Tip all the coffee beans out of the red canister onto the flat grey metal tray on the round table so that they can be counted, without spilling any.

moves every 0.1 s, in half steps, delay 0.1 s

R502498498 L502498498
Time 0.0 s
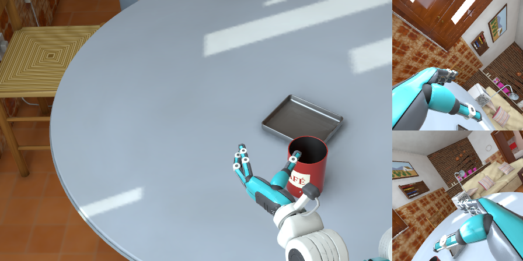C545 R622679454402494517517488598063t510492581i514569582m503570583r492570580l481569568e675729412 L514659397521485597598496478063t510508581i514431582m503430583r492430580l481431568e523716353

L502500500498500502500
L505500508494504506500
L510502521487512515500
L515506539480520526500e494482502
L522512552473526534500e492478503
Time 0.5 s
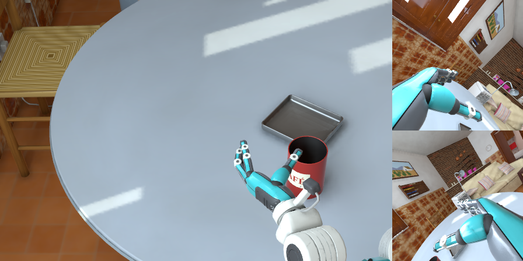C545 R622679454402494517517488598063t510492581i514569582m503570583r492570580l481569568e675729412 L515660399525491596597500475063t510508581i514431582m503430583r492430580l481431568e522716354

L527518564467534543500e489472507
L532526572466542551500e485466515
L536534577468548555500e483466519
L538544577470554555500e482466526
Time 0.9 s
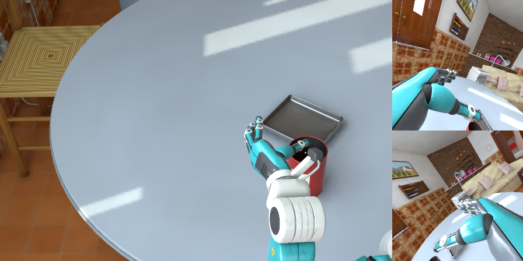C545 R622679454402494517517488598063t510492581i514569582m503570583r492570580l481569568e675729412 L521664413546524586584520450063t510508581i514431582m503430583r492430580l481431568e520710355

L540554577476560554500e482466530
L538560573484562551500e486466529
L534568570490560547500e486470531
R502500496 L531574564495558541500e487476535
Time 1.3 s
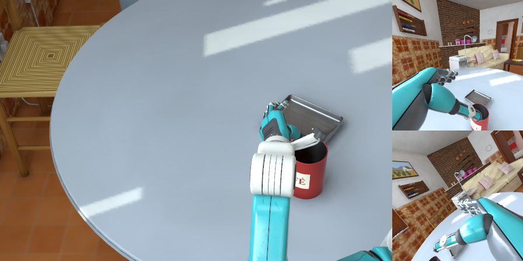C545 R622679454402495517517488598063t510492581i514569582m503570583r492570580l481569568e675729412 L529677430560558555544533416063t510508581i514431582m503430583r492430580l481431568e517703360

L529580558501554534500e489476537
L522582550506546530500e491484535
L517582543508538525500e491492539
L515580535508532521500e493496537
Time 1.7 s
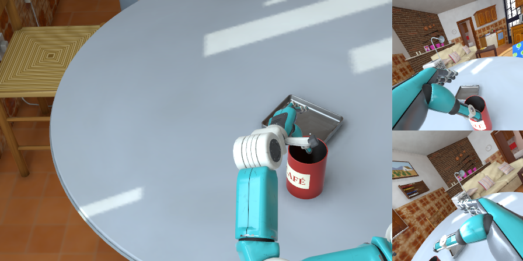C545 R622679454402495517517488598063t510492581i514569582m503570583r492570580l481569568e675729412 L534694442559575530499538408063t510508581i514431582m503430583r492430580l481431568e514699367

L510576527507526517500e495496533
L508570521507520515500e496498528
L505558514507514511500e498496522
L505546508505510510500
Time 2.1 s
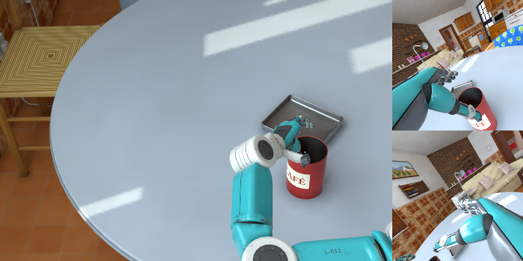C545 R621679454402495517517488598063t510492581i514569582m503570583r492570580l481569568e675729412 L536711449554581523475541412063t510508581i514431582m503430583r492430580l481431568e513698373

L502530504503506508500
L502514502
hold
hold
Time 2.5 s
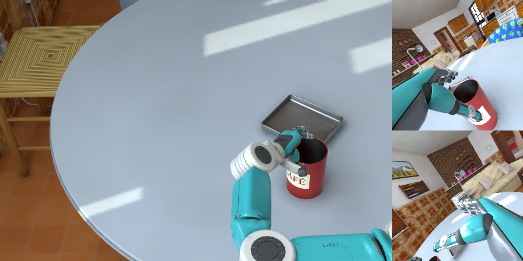C545 R621679454402495517517488598063t510492581i514569582m503570583r492570580l481569568e675729412 L537719451551583522469542415063t510508581i514431582m503430583r492430580l481431568e513698376

hold
hold
hold
L502496496
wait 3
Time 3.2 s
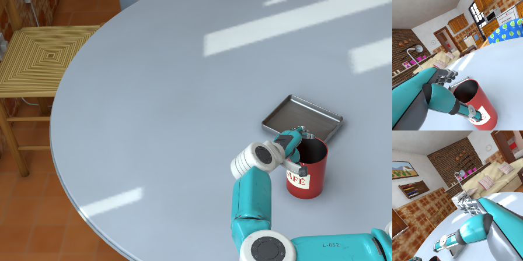C545 R621679454402495517517488598063t510492581i514569582m503570583r492570580l481569568e675729412 L537718450551583522469542415063t510508581i514431582m503430583r492430580l481431568e513698375

R502498498 L502498498
Re499502508 L504496496e500504504
R502498498e499504514 Le500512504
Re498506520 L502498498e500520506
R502496496e498506522 Le500526506
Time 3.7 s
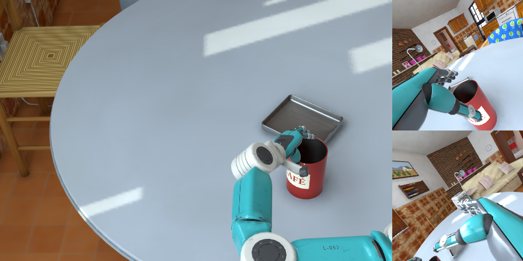C545 R621679454402495517517488598063t510492581i514569582m503570583r492570580l481569568e675729413 L537718450551583522469542415063t510508581i514431582m503430583r492430580l481431568e513699375

Re498506526 Le501532508
Re498506528 Le501536508
R502498498e498506528 Le501538510
Re496506526 Le499536512
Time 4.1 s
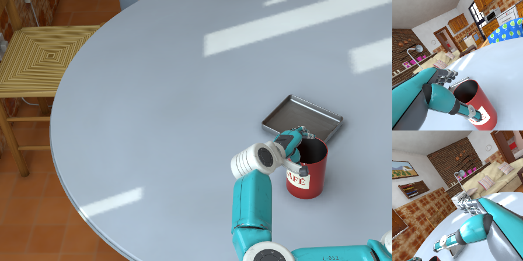C545 R621679454402495517518488598063t510492581i514569582m503570583r492570580l481569568e675731419 L537718450551583522469541414063t510508581i514431582m503430583r492430580l481431568e513705376

Re496506522 Le499536514
Re495506518 Le499532514
R502500498e495506516 L502500498e499528512
Re497506512 Le499522512
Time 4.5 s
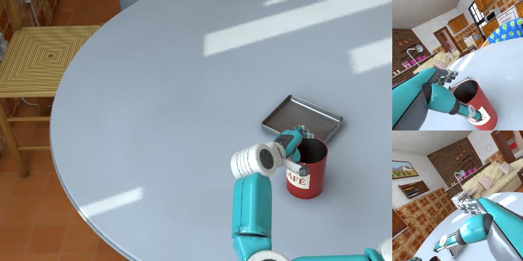C545 R621679454402495517518488598063t510492581i514569582m503570583r492570580l481569568e674732423 L537718450551583522469542415063t510508581i514431582m503430583r492430580l481431568e513713377

hold
R502500496
hold
hold
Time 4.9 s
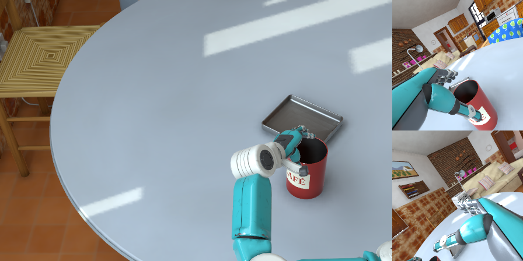C545 R621679454402495517518488598063t510492581i514569582m503570583r492570580l481569568e674732425 L537718450551583522469542415063t510508581i514431582m503430583r492430580l481431568e513715378

hold
L508504503t500488501i500512501m500512500r500512500l500509504
L513510507
L517522511t500488500i500511500m500512500r500511500l500509503
L517532511502500500500t500497500i500499500m500500499r500504500
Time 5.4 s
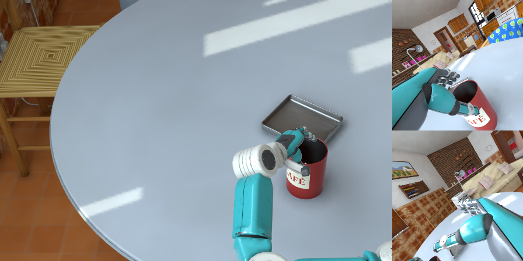C545 R621679454402495517518488598063t510492581i514569582m503570583r492570580l481569568e674732425 L538719451551583522469542415049t510499583i514440583m503439583r492439580l481438571e513715379

L513536507t501483498i500508499m500505499r500504500l500504501
L508538503t500493500i500502500m500502500
L506536502t501480496i500510499m500506500
L504532500t499507500i500499500m500501501
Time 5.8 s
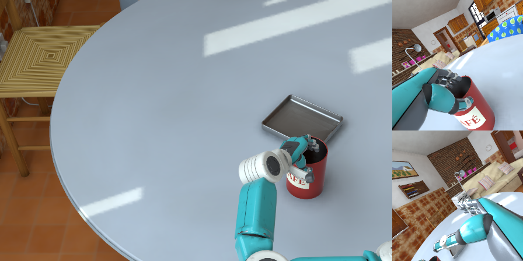C545 R621679454402495517518488598063t510492581i514569582m503570583r492570580l481569568e674732425 L540727454552583522469542415030t510486582i514447583m503445582r492445580l481444572e513716379

L502524498i500498500
L502516498m500499500
L502508498
hold
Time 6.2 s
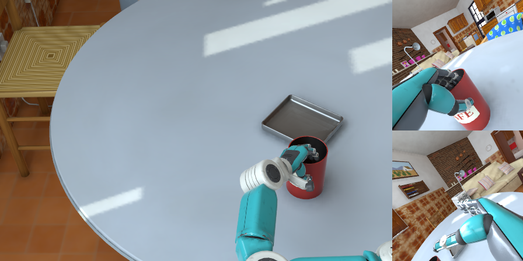C545 R621679454402495517518488598063t510492581i514569582m503570583r492570580l481569568e674732425 L541733454552583522469542415035t510491582i514446583m503446583r492445580l481444572e513716379

hold
Lt501495500i500505500m500505500r500505500l500504500
hold
Lt500495500i500505500m500505500r500505500
Lt500496500i500506500m500505500r500505500l500503500
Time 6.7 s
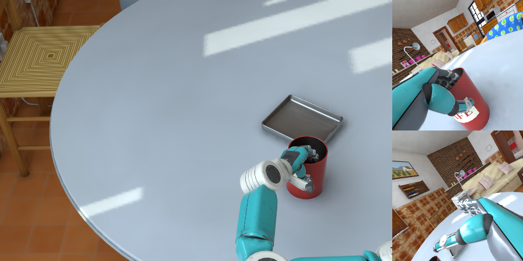C545 R621679454402495517518488598063t510492581i514569582m503570583r492570580l481569568e674732425 L541733454552583522469542415030t510489582i514449583m503449583r492449580l481447573e513716379

Lt500496500i500506500m500505500r500505500l500503500
Lt500496500i500506500m500505500r500505500l500503500
Lt500496500i500506500m500505500r500505500l500503500
Lt500496500i500506500m500505500r500505500l500504500
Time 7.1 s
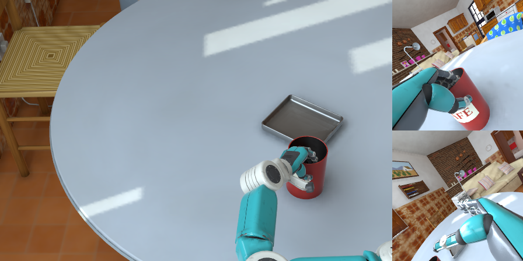C545 R621679454402495517518488598063t510492581i514569582m503570583r492570580l481569568e674732425 L541733454552583522469542415019t510485582i514456583m503455583r492455580l481451572e513716379

Lt500496500i500501499m500505500r500505500l500505500
Lt500496500m500505500r500505500
Lt500496500m500505500r500505500l500499500
Lt500496500i500499500m500505500r500506500
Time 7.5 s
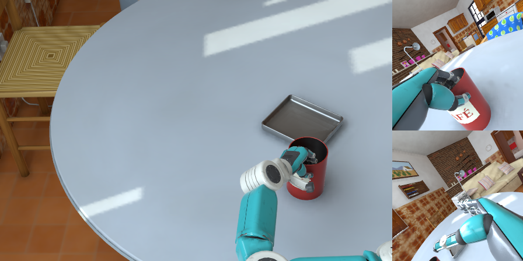C545 R621679454402495517518488598063t510492581i514569582m503570583r492570580l481569568e674732425 L541733454552583522469542415010t510480582i514459582m503461583r492461580l481456573e513716379

Lt500495500i500499501m500505500r500506500
Lt500495500m500504500
Lt500495500i500499500
Lt500496500i500502500m500501500
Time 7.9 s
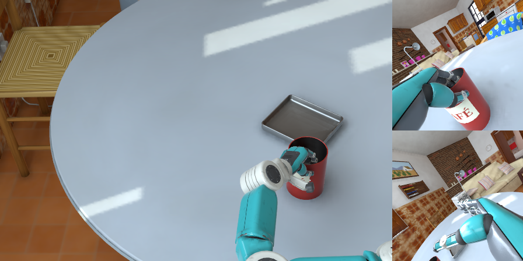C545 R621679454402495517518488598063t510492581i514569582m503570583r492570580l481569568e674732425 L541733454552583522469542415004t510476582i514457583m503467583r492467581l482453573e513716379

Lt501488495i500508498m500503498l500501500
Lt502480489i499513496m501506496l500502499
Lt503476485i499514494m501508495
Lt501479487l500503500
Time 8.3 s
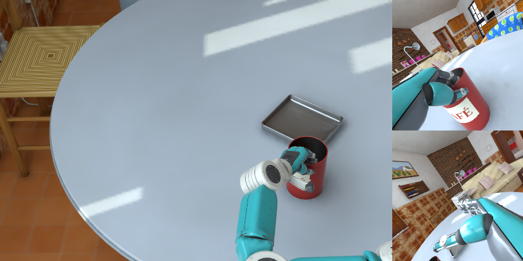C545 R621679454402495517518488598063t510492581i514569582m503570583r492570580l481569568e674732425 L541733454552583522469542415000t512472582i514459583m503468583r492468581l482454572e513716379

Lt499481489i500514494m500509495r500501500l500502500
Lt498483490
Lt497483490
Ll500501500
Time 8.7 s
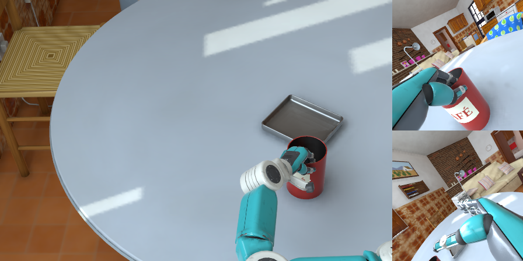C545 R621679454402495517518488598063t510492581i514569582m503570583r492570580l481569568e674732425 L541733454552583522469542415000t514469580i511461582m503468582r492469581l482457572e513716379

hold
Lt496484490m501509494
hold
L500488498500500502500t495484490i503513494l500501500
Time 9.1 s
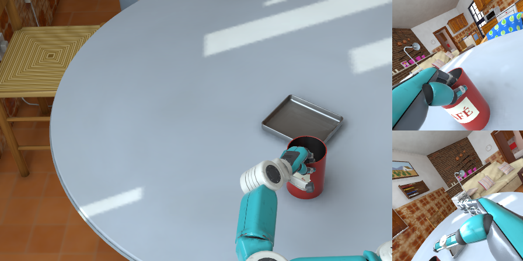C545 R621679454402495517518488598063t510492581i514569582m503570583r492570580l481569568e674732425 L541733454552583522469542415000t513469580i510461582m503468582r492469580l482457572e513716379

L500470500
L503454514501504510500
L505448532504508522500t491480489i497510496m501504498
L502454546505510532500t490478487i496507497r501504498l500501500
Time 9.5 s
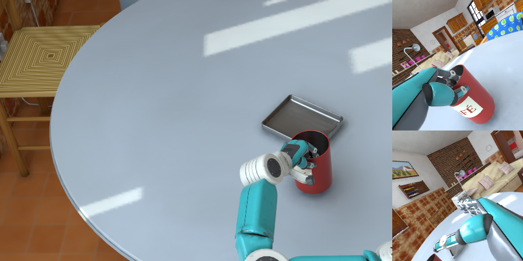C545 R621679454402495517518488598063t510492581i514569582m503570583r492570580l481569568e674732425 L541728455549584522467541415000t516472581i518462582m503471581r492469581l482457572e513716381

L500468552505508534500t492476485i496509496
L500482552503508534500t493475483i498515493m502507495r501505497l501502500
L500492550503508536500t495474481i498518491m502509494l500502500
L500496550503508536500t495475482i500519490
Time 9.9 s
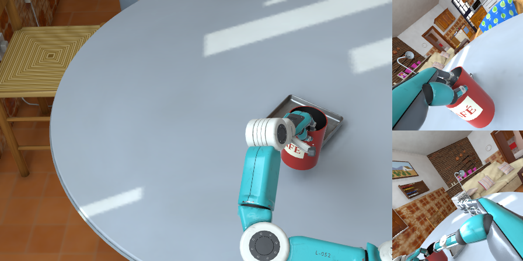C545 R621679454402495517518488598063t510492581i514569582m503570583r492570580l481569568e674732425 L540721466529593521452533419000t514469580i513460582m502470582r492470580l482458572e514718398

L502496550503506536500i502521489r500501499
L502498548503506536500i500520489m501507495l500502500
L500502546503506536500
L500504544503506536500
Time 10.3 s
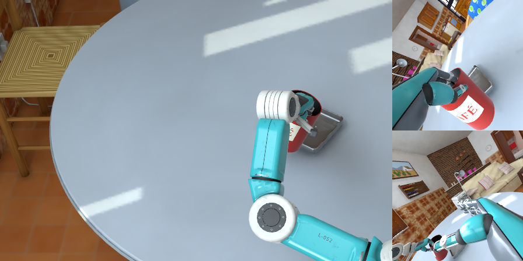C545 R621679454402495517518488598063t510492581i514569582m503570583r492570580l481569568e674732425 L539721478505598521441520422000t515469580i513461582m503471581r492471579l481460572e520717412

L501504542503506536500t494475481i500519490r501502499l501502499
L501506540503506536500
L501508538503506536500
L499510536505506536500i500519490r501503498
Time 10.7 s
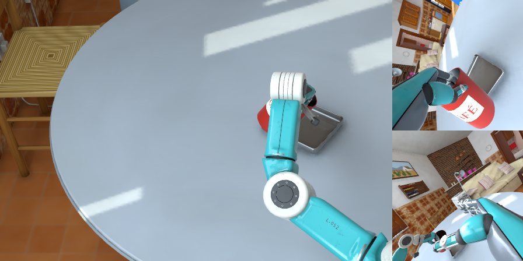C545 R621679454402495517518488598063t510492581i514569582m503570583r492570580l481569568e674732425 L538723488480596522434504425000t515468580i513461582m503471581r492471579l482462571e528714422

L499514534505506536500
L500516530505504536500
L500518528505504536500
L500518524505504534500
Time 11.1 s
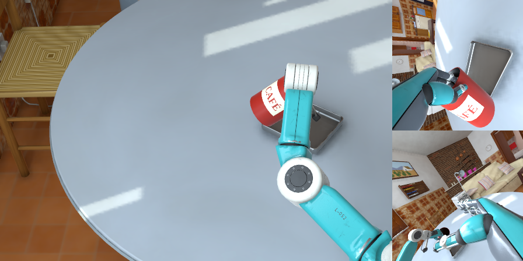C545 R622679454402495517518488598063t510492581i514569582m503570583r492570580l481569568e674732425 L536726496457587525432488428000t515468580i513461582m503471581r492471579l482462571e534713427

L499516518504502530500
L501512512504502524500
L500508504501502518500r501504498
L502504500501500512500
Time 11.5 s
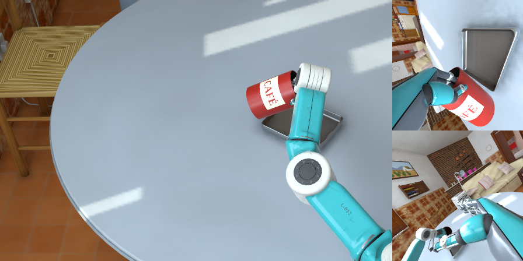C545 R622679454402495517518488598063t510492581i514569582m503570583r492570580l481569568e674732425 L535729501440575528435475429000t516468580i513461582m503471581r492471579l482462571e537714430

hold
L502498496502500500500
hold
hold
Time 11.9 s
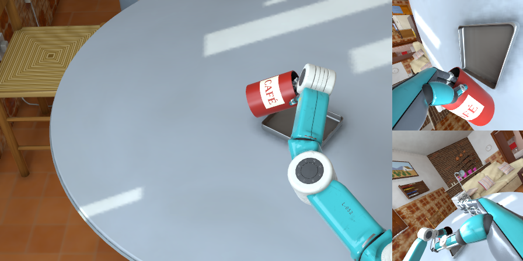C545 R622679454402495517518488598063t510492581i514569582m503570583r492570580l481569568e674732425 L535730502436572529436472429000t516468580i513461582m503471581r492471579l482462571e538714430

hold
hold
hold
L506504496501500508500
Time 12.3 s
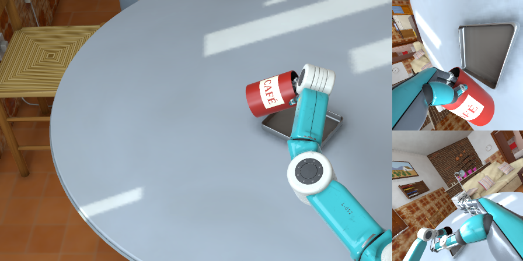C545 R622679454402495517518488598063t510492581i514569582m503570583r492570580l481569568e674732425 L535730502437572529436472429000t516468580i513461582m503471581r492471579l482462571e538714430

L508508495499500518500t493476482m501507496
L511512493498500526500
L513518491497500534500t493477483i500518491
L515520491499502538500
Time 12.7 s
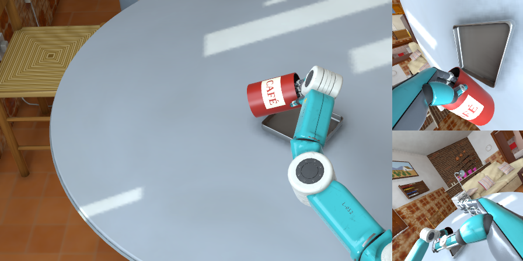C545 R622679454402495517518488598063t510492581i514569582m503570583r492570580l481569568e674732425 L536731501429564528439464429000t515468580i513461582m503471582r492471579l482462571e538715430

L515520491499502538500
L515522491499500536500
L515524491501500536500
L515522493501502538500
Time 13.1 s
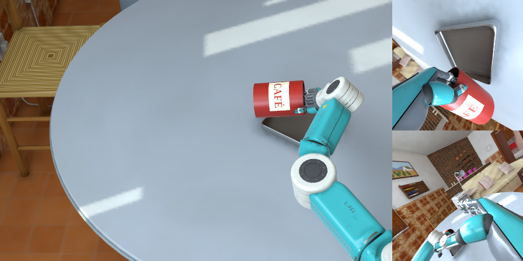C545 R622679454402495517518488598063t510492581i514569582m503570583r492570580l481569568e674732425 L539736500414543528451448430000t515468580i512461582m503471582r492471579l482462571e539717431

L513518493501502538500e519506513
L511514493501504534500
L510508495500506530500
L508502499500504522500
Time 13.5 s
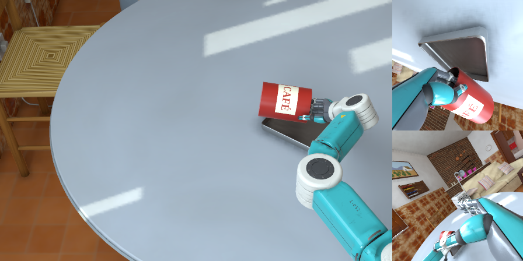C545 R622679454402495517518488598063t510492581i514569582m503570583r492570580l481569568e674732425 L541740499406519530466437431000t515468580i512461582m503471582r492471579l482462571e541719432

L503500508501502514500
L494498523501502510500
L485496535499504510500
L470492532499504510500
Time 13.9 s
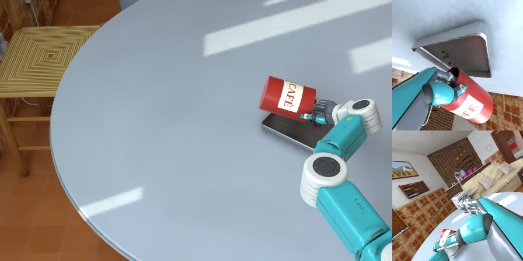C545 R622679454402495517518488598063t510492581i514569582m503570583r492570580l481569568e674732425 L542740502405507532472433431000t515468580i512461582m503471582r492471579l482462571e544720434

L459490519501504510500
L456492500501504510500t493478484m501507495r502505497
L461494483499502510500
L473496468499502510500
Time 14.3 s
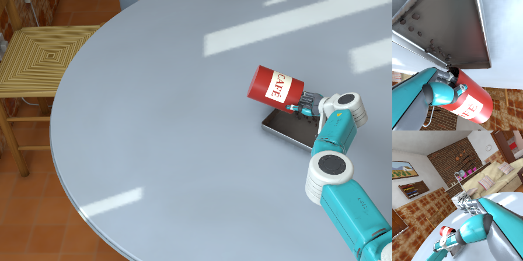C545 R622679454402494517518488598063t510492581i514569582m503570583r492570580l481569568e674732425 L534738507406500534475430433000t515468580i512461582m503471582r492472579l482462571e545720434

L491500457501502508500
L512502451501502508500
L530504453499504510500
L543504466499504510500
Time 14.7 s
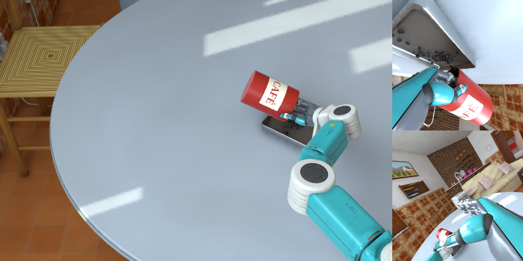C545 R622679454402495517518488598063t510492581i514569582m503570583r492570580l481569568e674732425 L532738500407494536479428434000t515468580i512461582m503471581r492472579l482462571e537720430

L551504482501502510500
L548500504501502510500
L538498521499502510500
L521498532499502510500
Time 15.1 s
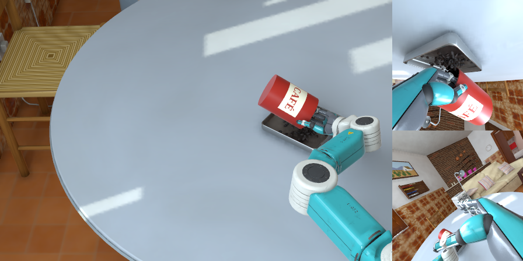C545 R622679454402495517518488598063t510492581i514569582m503570583r492570580l481569568e674732425 L541739497408488538482426435000t515468580i512461582m503471581r492472579l482462571e539721431

L503498540499504510500
L483498537499504510500
L466496529501504510500
L457494513501504510500
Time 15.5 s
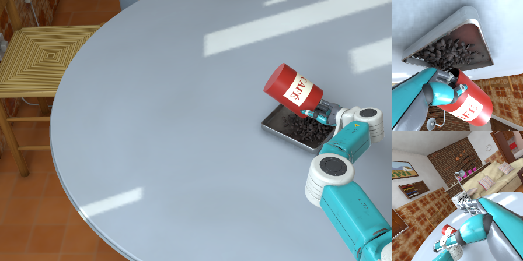C545 R622679454402494517518488598063t510492581i514569582m503570583r492570580l481569568e674732425 L543739505410482540487424436000t515468580i512461582m503471581r492473579l482462571e547722435

L456494498499502510500e485498493
L464496479499502512500e473496488
L477498462501504512500e460494479
L496500452501504510500
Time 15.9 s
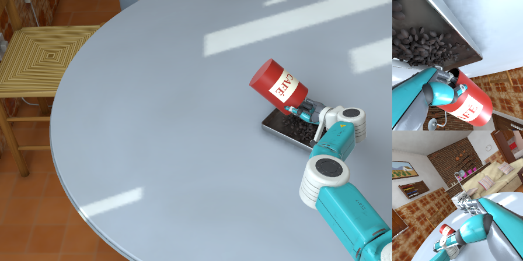C545 R622679454402495517518488598063t510492581i514569582m503570583r492570580l481569568e674732425 L534738506413475542491423437000t515468580i512461582m503471581r492473579l482462571e543722433

L516500451499502510500
L533494457499502512500m501506496r501502498
L544486468499502510500
L545480484501502510500
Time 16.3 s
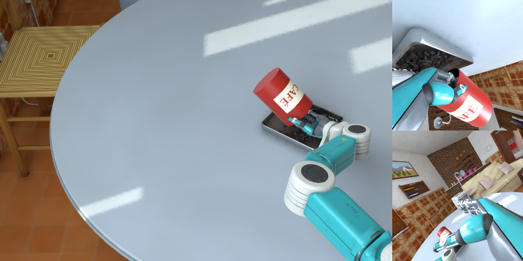C545 R622679454402495517518488598063t510492581i514569582m503570583r492570580l481569568e674732425 L537738497417468545496422437000t515468580i512461582m503471581r493473579l482462571e536721430

L540478497501502510500
L528484504501502508500m501507496r500501499
L519490507500502504500
hold
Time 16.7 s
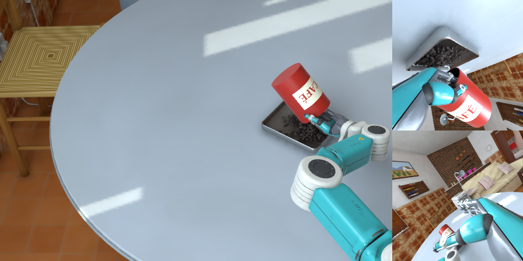C545 R622679454402494517518488598063t510492581i514569582m503570583r492570580l481569568e674732425 L545734496419463546500422438000t515468580i512461582m503471581r493472578l482462571e540719432

hold
L500498498
hold
L500498498500500498500
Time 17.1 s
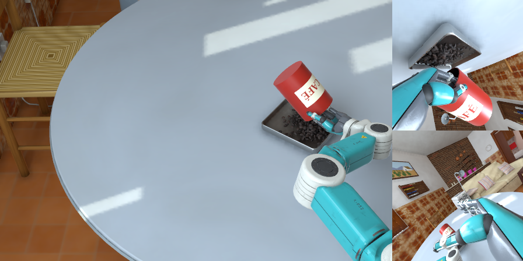C545 R622679454402495517518488598063t510492581i514569582m503570583r492570580l481569568e674732425 L546734496420462547500422438000t515468580i512461582m503471582r493472578l482462571e541719432

L498498500499500490500
L494496502500498478500
L490494503501496462500
L488494505500496452500
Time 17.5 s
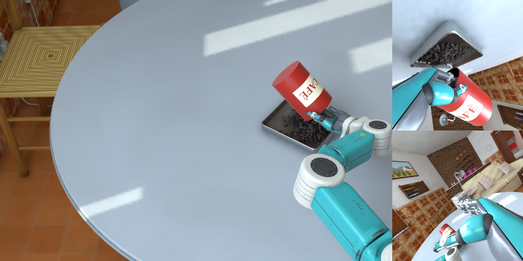C545 R622679454402494517518488598063t510492581i514569582m503570583r492570580l481569568e674732425 L545734497417469546494422438000t515468580i512461582m503471582r493472578l482462571e541719432

L486496505500496448500
L484498505502496446500
L484500505502496446500
L484500503500496446500
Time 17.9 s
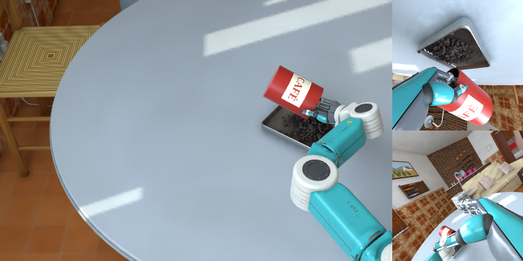C545 R622679454402494517518488598063t510492581i514569582m503570583r492570580l481569568e674732425 L542734499410502544468430437000t515468580i512461582m503471582r493472578l482462571e538718431

L482494503500496446500
L480488504502496446500e492492495
L480480502502494448500e494488494
L482472499500494448500e498484498
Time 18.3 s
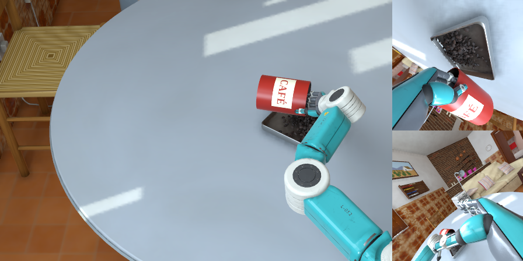C545 R622679454402495517518488598063t510492581i514569582m503570583r492570580l481569568e674732425 L539735500417538541444448435000t515468580i512461582m503471582r493472578l482462571e535718428

L485466491498496446500
L492464481498494446500
L497464466496492448500
L502466456494492448500
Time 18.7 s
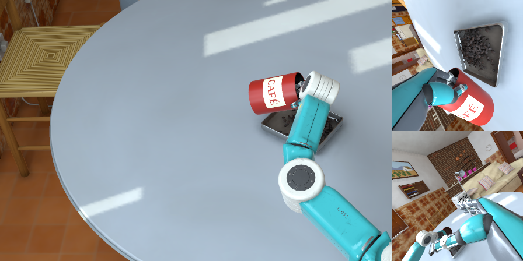C545 R622679454402495517518488598063t510492581i514569582m503570583r492570580l481569568e674732425 L536729499437568537431473433000t515468580i512461582m503471582r493471578l482462571e532714426

L506472445494492448500
L507476437492492448500
L505480431492492446500
L504486427494492446500
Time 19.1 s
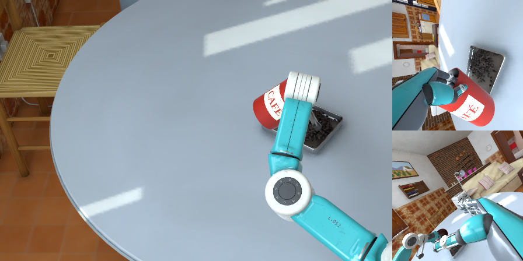C545 R622679454402495517518488598063t510492581i514569582m503570583r492570580l481569568e674732425 L538723488466589530429497429000t515468580i512461582m503471582r493472578l482462571e526714420

L506490423494492446500
L506496419492492446500
L505506417492492448500
L505516417494492448500
